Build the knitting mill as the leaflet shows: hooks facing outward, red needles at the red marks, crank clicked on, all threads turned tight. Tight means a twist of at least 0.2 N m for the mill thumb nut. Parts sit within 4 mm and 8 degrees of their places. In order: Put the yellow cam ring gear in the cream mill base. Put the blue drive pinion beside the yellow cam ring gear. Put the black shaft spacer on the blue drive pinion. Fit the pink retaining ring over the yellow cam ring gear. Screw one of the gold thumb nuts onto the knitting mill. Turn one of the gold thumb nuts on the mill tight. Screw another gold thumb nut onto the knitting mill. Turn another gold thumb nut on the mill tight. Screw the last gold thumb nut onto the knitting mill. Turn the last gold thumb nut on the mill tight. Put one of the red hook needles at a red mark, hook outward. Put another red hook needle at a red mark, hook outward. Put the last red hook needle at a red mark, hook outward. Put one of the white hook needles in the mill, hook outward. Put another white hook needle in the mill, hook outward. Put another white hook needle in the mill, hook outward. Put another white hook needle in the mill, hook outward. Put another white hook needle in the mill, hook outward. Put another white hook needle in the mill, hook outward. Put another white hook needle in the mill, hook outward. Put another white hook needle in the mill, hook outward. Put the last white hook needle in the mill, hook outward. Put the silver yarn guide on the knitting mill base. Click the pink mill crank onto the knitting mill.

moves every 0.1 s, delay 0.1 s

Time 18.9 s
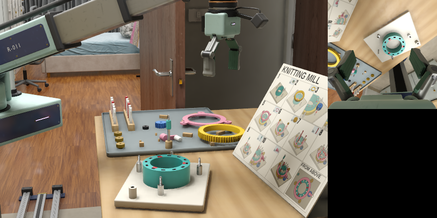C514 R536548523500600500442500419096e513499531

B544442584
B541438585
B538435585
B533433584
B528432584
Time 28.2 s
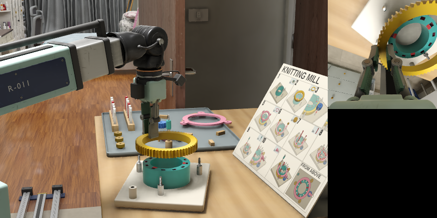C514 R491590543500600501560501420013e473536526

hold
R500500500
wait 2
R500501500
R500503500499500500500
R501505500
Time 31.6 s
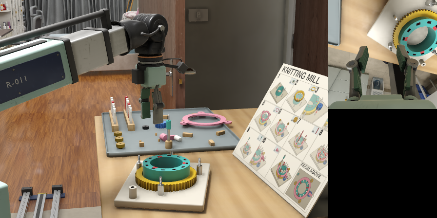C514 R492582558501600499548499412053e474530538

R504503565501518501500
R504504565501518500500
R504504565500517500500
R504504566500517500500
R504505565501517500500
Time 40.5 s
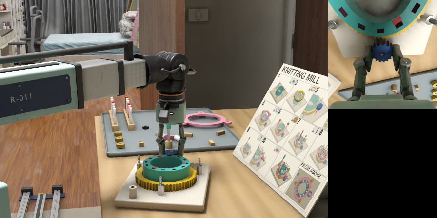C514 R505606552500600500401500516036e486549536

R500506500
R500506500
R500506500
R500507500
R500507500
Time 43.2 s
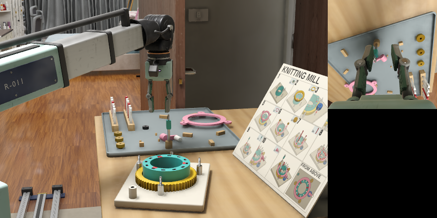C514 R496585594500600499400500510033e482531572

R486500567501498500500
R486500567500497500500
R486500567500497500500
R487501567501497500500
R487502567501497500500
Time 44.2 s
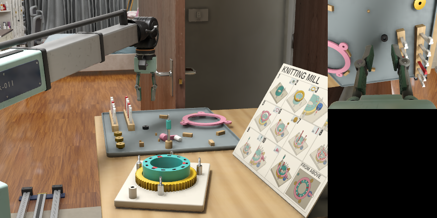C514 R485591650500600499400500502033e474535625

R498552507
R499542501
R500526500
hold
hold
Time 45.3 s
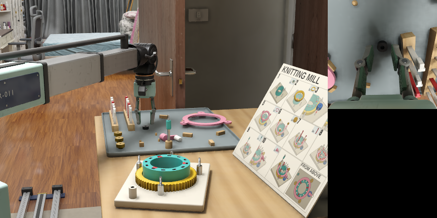C514 R484612653500600500400500501033e473554631

R500509500
R500506500
hold
R500502500
R500501500500500500466
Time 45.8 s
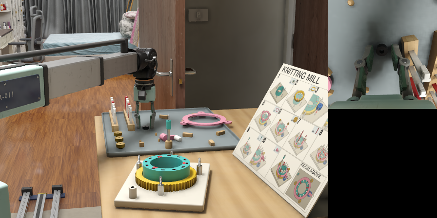C514 R484615653500600500400500501033e473557631

hold
hold
hold
hold
hold
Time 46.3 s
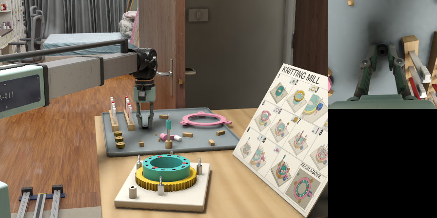C514 R484615653500600500400500501019e473558631

R500488500
R501476500
R500463500
R501457498
R502453489
R505451477
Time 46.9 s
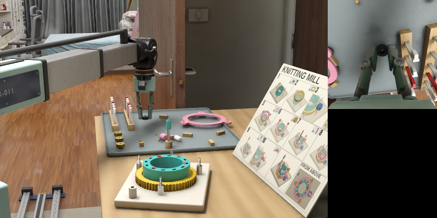C514 R484605653500600500400500501019e473548631

R508458461
R510468448
R512480439
R513487435
R513491434
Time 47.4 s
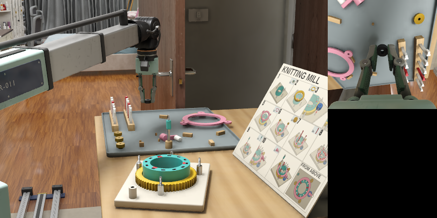C514 R487588636500600500400500501019e476534614

R513493434
R513493434
R513494434
R514494434
R514494434
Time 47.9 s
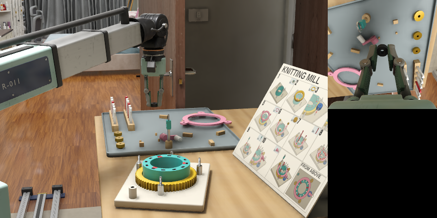C514 R493585607500600500400500501019e479531587

R513493434
R513493434
R513493434
R513495434
R513501434
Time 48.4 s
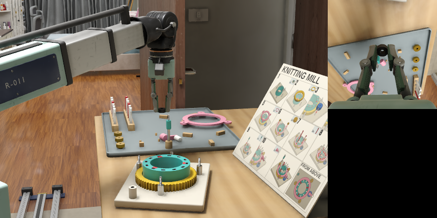C514 R499582579500600500400500501019e483529560

R513509437
R510526450
R507541465
R504546482
R502539492
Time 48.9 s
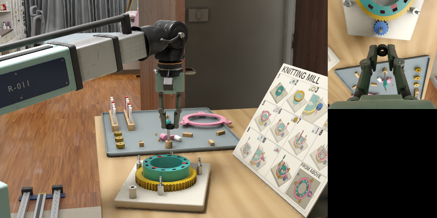C514 R504589554500600500400500501019e486535538

R500524498
hold
R500503500
R500501500
hold
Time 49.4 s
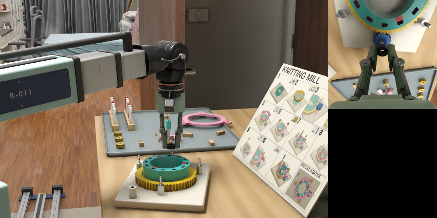C514 R505599552500600500400500501019e486544536

hold
R500501500
R500503500
R501505500
R501506500
R500507500
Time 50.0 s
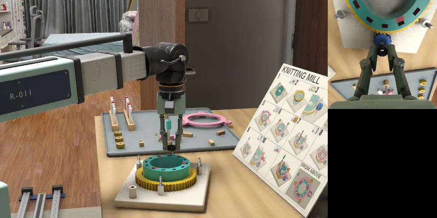C514 R505600552500600500400500501019e486544536

R500506500
R500506500
R500506500
R500506500
R500506500
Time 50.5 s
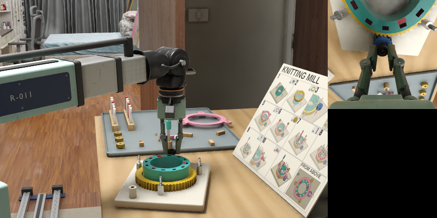C514 R505603552500600500400500501019e486547536

R500506500
R500506500
R500506500
R500506500
R500505500500500500510
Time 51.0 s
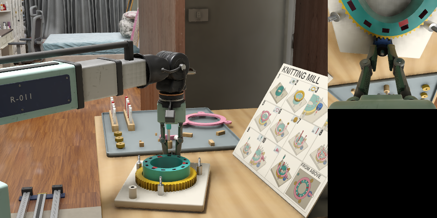C514 R505606552500600500400500501019e486549536

hold
hold
hold
hold
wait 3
R500489500
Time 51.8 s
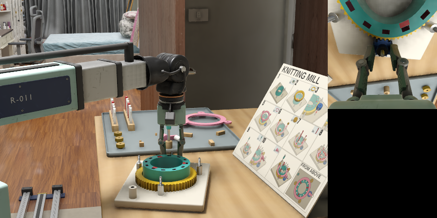C514 R505607552500600500400500501029e486550536

R500476500
R500459504
R501451510500499500508
R502456519500495500500
R503468526500490500500
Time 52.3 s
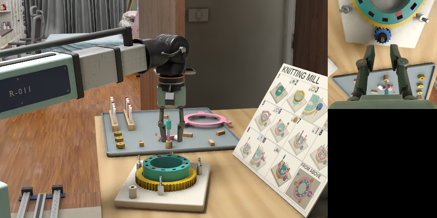C514 R505593554500600500400500500030e486540537

R504480530500484500500
R504488531500480500500
R504493532500477500500
R504495533500477501500
R504497536500477501500
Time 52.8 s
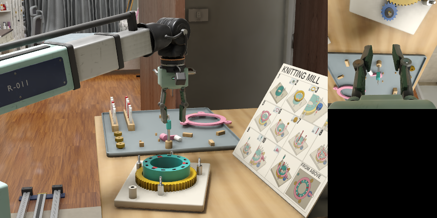C514 R506585567500600500403500474037e488532549

R504499539500477500500
R505500540500477500500
R505500541500477500500
R505500541500477500500
R505500542501477500500
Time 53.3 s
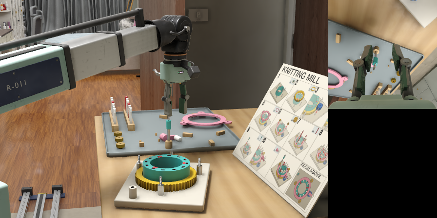C514 R508585584500600499418499443037e492531564

R505500542501477500500
R505500541501477500500
R505500541500477500500
R504500542500477500500
R505500542500477500500
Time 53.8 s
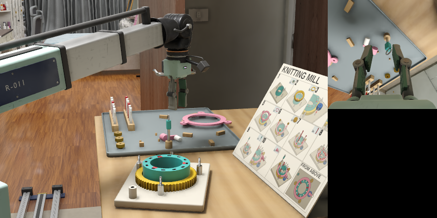C514 R510585602500600500443500418037e494531581

R505500541500477501500
R505500541500477501500
R505501541500477500500
R505501541501477500500
R504500542501477500500
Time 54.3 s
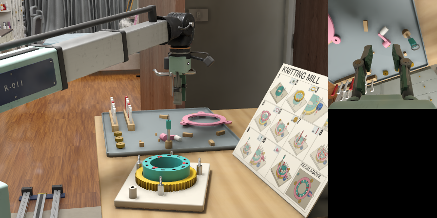C514 R513585620500600499475499403037e498531599

R505499541501477500500
R505500541500477500500
R505501540500477500500
R504502538500477500500
R504503535501477500500
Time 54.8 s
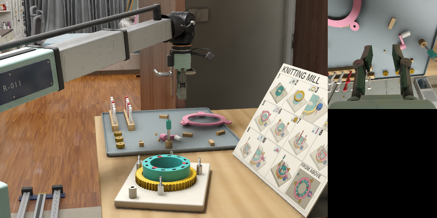C514 R515585638500600499510500400037e501531616

R504505532501477500500
R504510531500479500500
R503517530500482500500
R503531526500488500500
R502544520
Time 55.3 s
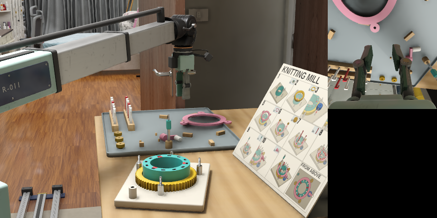C514 R516589652500600500540500408037e503533630

R502546511
R501540505
R500524501
R500512500
hold
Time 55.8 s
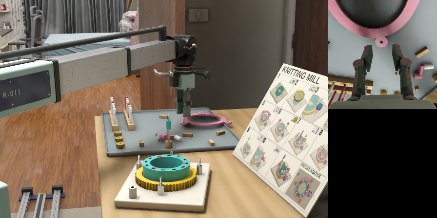C514 R517605656500600500543500410037e504548635

hold
hold
R499507500
R499514501
R499518501499501500500
R500516501
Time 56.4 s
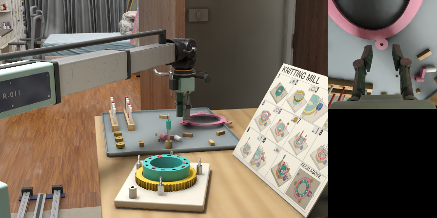C514 R516609656500600500543500410037e503551635

R500512500
R500507500500500500500
hold
R500501500
R500501500500500500462
hold
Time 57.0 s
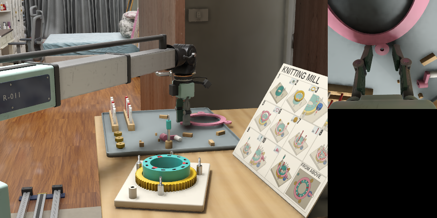C514 R516613656500600499542499409037e503555636

R500500500
hold
hold
hold
R500488500
R500476500
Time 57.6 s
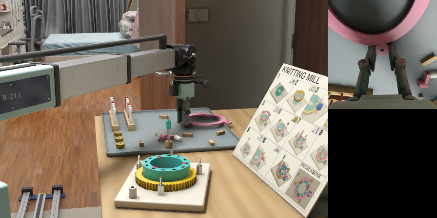C514 R516613656500600499542499409024e503555636

R500463500
R499457499
R498452494
R496450488
R493456475500505500500
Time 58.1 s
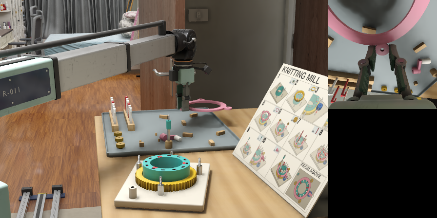C514 R516598656500600499542499409024e503542635

R490466464500511500500
R486477452500517500500
R483485444500520500500
R481490439500521500500
R481493437500521499500
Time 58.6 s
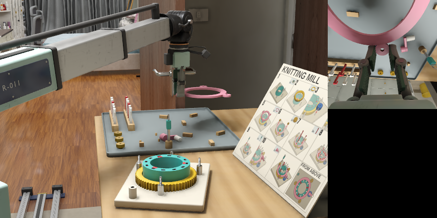C514 R512584640499600499526499403024e498530619

R481495435500521499500
R481497435500521500500
R480497435500521500500
R480496436500521500500
R481496435499521500500
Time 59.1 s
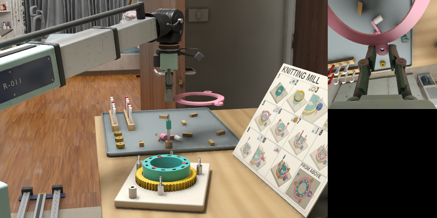C514 R503582612500600500494500400024e489528592

R481496435499521500500
R481496435499520500500
R480496435500520500500
R480496435500521500500
R480496435500521500500
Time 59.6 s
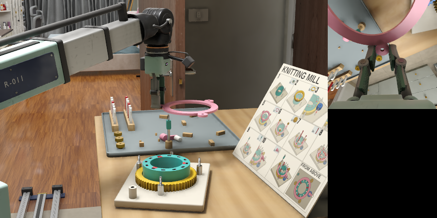C514 R495580583500600500464500407024e480527564

R481497435499521499500
R481500437499521499500
R483505442500521500500
R484512448500520500500
R488528459500514500500
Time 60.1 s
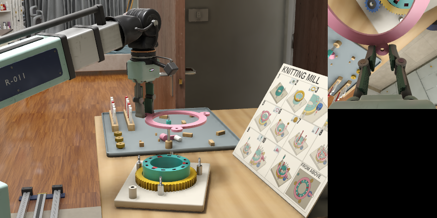C514 R487579556500600500436500423024e470527538

R491542471
R496545484
R498539493
R499524498
hold
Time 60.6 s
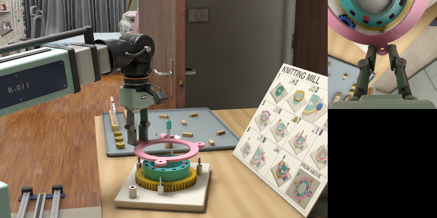C514 R483595544500600500427500432024e465540526

R500503500
hold
hold
R500501500
R500503500499500500500
R500505500
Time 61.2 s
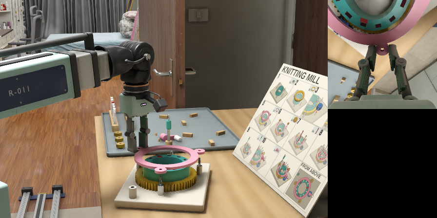C514 R483598543500600500427500432024e465543526

R500506500
R500506500
R500506500
R500506500
R500507500
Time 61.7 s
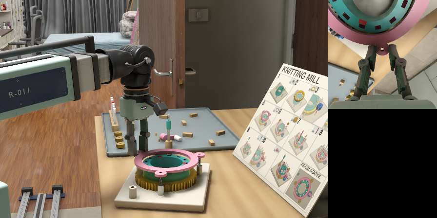C514 R483600543500600499427500432024e465545526

R500507500
R500507500
R500506500
R499506500
R500506500
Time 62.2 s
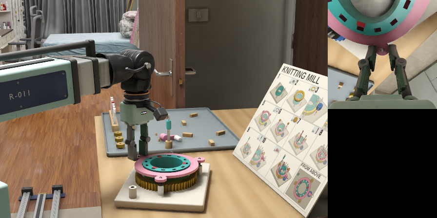C514 R483603543500600499427500432024e465547526

R500506500
R500505500500500500510
hold
hold
hold
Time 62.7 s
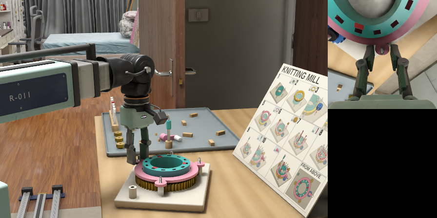C514 R483606543500600499427500432034e465549526

hold
hold
R500488501
R499477505500499500504
R494474521500494500500
R489479539500488500500
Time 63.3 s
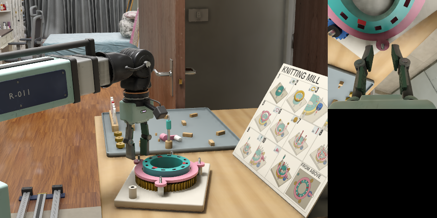C514 R483601544500600500428500431034e465547527

R485490555500484500500
R483499563500482500500
R482505566500481501500
R481506567501480501500
R481506567501480500500
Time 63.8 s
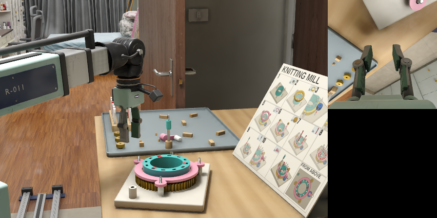C514 R476598569500600499447499415038e462543547

R481507566501480500500
R482509565501480500500
R483513560501481500500
R487520545500486500500
R492524528
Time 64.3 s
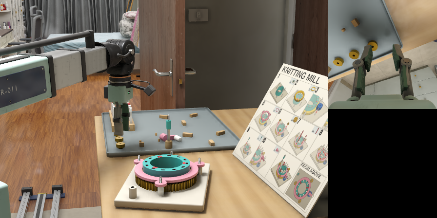C514 R468602597500600500474500403038e456546573

R497519513
R498510505
R499503501
hold
hold
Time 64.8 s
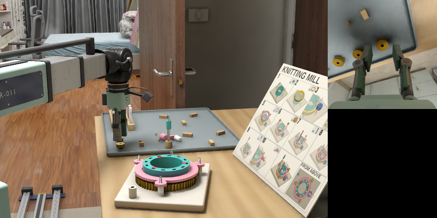C514 R466608602500600499478500403038e455551580

hold
R500506500501501500500
R499513500500502500500
R499516500
R499515500
R500510500
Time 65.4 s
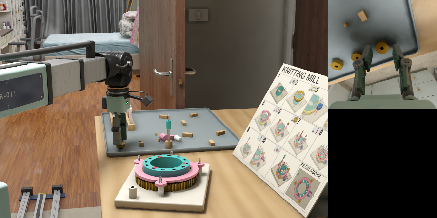C514 R466612602500600500476500403038e455554580

R500507500
hold
hold
hold
R500500500500500500462
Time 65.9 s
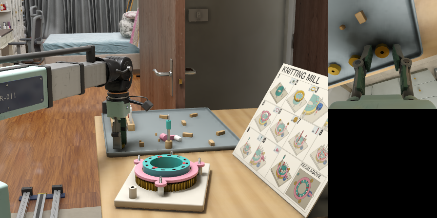C514 R466615602500600500476500403038e455557580

hold
hold
hold
hold
hold
R500489500
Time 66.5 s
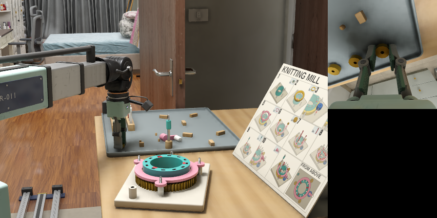C514 R466615602500600500476500403024e455557580

R501477498
R503467490500497500500
R506466480500493500500
R509473470500486500500
R512481464500481500500
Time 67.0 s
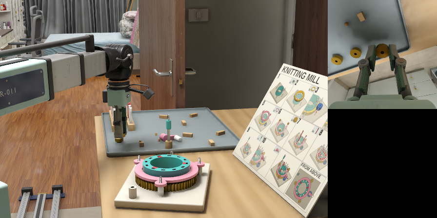C514 R468604598500600500481500402024e455549577

R514489458500478500500
R515492455500477500500
R515494453500477500500
R515494452500476500500
R515494452499476500500
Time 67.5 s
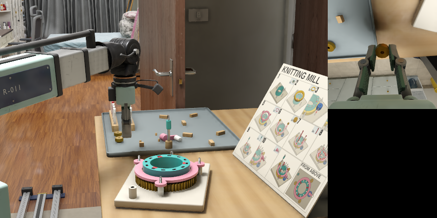C514 R474599579500600501514501401024e460544560

R515494451499476500500
R515494452499477500500
R516494452500477500500
R516493452500476500500
R516493452500476499500
